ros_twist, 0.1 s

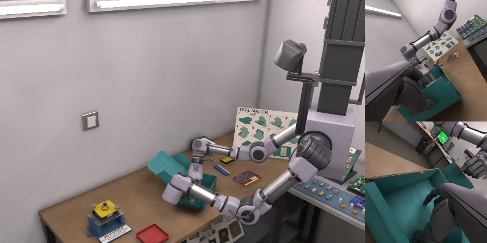R 582 -39 18, 13 7 -99, -34 94 2, 39, tips 16 8 123, 24 82 125, 5 44 73, -11 40 65, -27 38 58. L 553 146 106, 2 -46 -89, -2 89 -46, 12, tips 15 -27 125, 22 -64 125, 5 -43 74, -11 -40 66, -27 -38 60. Base. Camera 79 1488 1119, 33 -85 -40, -93 -37 2

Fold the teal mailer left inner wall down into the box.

right_twist: {linear: {x: 0.000, y: 0.000, z: 0.000}, angular: {x: 0.00, y: 0.00, z: 0.00}}
right_gripper: {position: 0.039}
right_thumb: {thumb_x: 0.000, thumb_y: 0.000, thumb_z: 0.000}
right_index: {index_x: 0.000, index_y: 0.000, index_z: 0.000}
right_middle: {middle_x: 0.000, middle_y: 0.000, middle_z: 0.000}
right_ring: {ring_x: 0.000, ring_y: 0.000, ring_z: 0.000}
right_little: {little_x: 0.000, little_y: 0.000, little_z: 0.000}
left_twist: {linear: {x: 0.002, y: -0.133, z: 0.052}, angular: {x: 0.00, y: 0.00, z: 0.00}}
left_gripper: {position: 0.008}
left_thumb: {thumb_x: 0.000, thumb_y: 0.000, thumb_z: 0.000}
left_index: {index_x: 0.000, index_y: 0.000, index_z: 0.000}
left_middle: {middle_x: 0.000, middle_y: 0.000, middle_z: 0.000}
left_ring: {ring_x: 0.000, ring_y: 0.000, ring_z: 0.000}
left_little: {little_x: 0.000, little_y: 0.000, little_z: 0.000}
cmd_vel: {linear: {x: 0.000, y: 0.000}, angular: {z: 0.00}}
